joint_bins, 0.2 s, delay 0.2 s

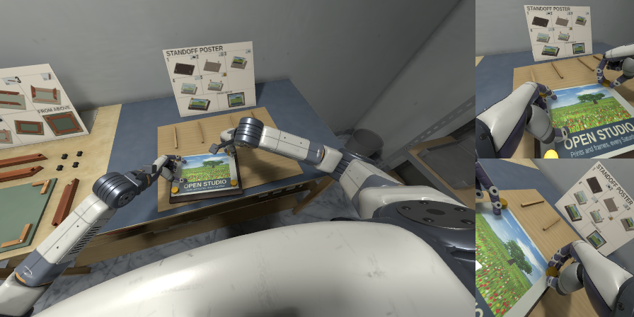R joints 41 35 -57 119 27 -84 49, 498 -85 65, 0 0 -100, 97 26 0, 16, tips 14 29 124, 24 60 125, 5 61 125, -10 40 60, -21 41 54. L joints 12 48 -35 127 36 -51 63, 454 105 63, 0 -59 -80, -100 4 -3, 38, tips 20 -9 124, 21 -88 126, 5 -36 72, -9 -34 63, -20 -35 59. Torso joints 705. Base. Head -15 56. Camera 118 -19 584, 54 -14 -83, -26 -97 0

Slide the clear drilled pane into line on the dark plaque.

126 120 128 127 114 111 147 3 128 131 126 128 127 128 128 126 127 128 129 127 128 129 127 128 128 128 128 128 128 128 99 128 128 128 128 128 128 128 128 128 128 128 128 128 128 128 128 128 128 128 128 128
